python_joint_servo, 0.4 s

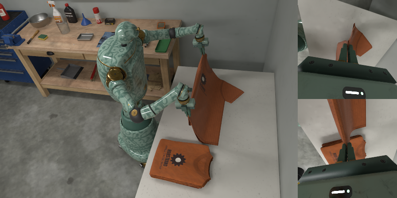R joints 77 48 -54 92 118 -130 -8, 545 -315 266, 17 0 -99, 99 1 17, 4. L joints 71 44 -43 93 120 -142 -1, 544 311 268, 17 0 -99, 99 -1 17, 5. Torso joints 352. Base. Camera 765 -1321 1486, -29 64 -71, 95 28 -14
right.servo_j([1.347, 0.841, -0.949, 1.608, 2.063, -2.264, -0.134])
right.gripper.move(0.004)
left.servo_j([1.235, 0.764, -0.758, 1.619, 2.098, -2.480, -0.018])
left.gripper.move(0.005)
torso.move(0.352)
base.move(0.000, 0.000, 0.000)

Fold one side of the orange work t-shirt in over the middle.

right.servo_j([1.437, 0.867, -0.975, 1.652, 2.149, -2.308, -0.066])
right.gripper.move(0.001)
left.servo_j([1.335, 0.815, -0.811, 1.663, 2.178, -2.482, 0.026])
left.gripper.move(0.007)
